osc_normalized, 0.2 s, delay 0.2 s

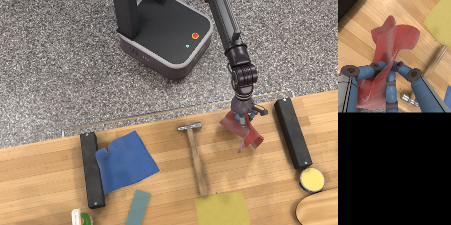R 786 -670 1049, 31 -27 -91, -59 -81 4, 14, tips 0 -26 143, 7 -9 146, -2 -8 145. Camera 799 -1258 2419, -18 32 -93, 83 56 3

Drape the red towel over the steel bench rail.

[0.001, 0.000, 0.120, 0.007, 0.009, 0.000, 0.51, 0.000, 0.000, 0.000, 0.000, 0.000, 0.000, 0.000, 0.000, 0.000]
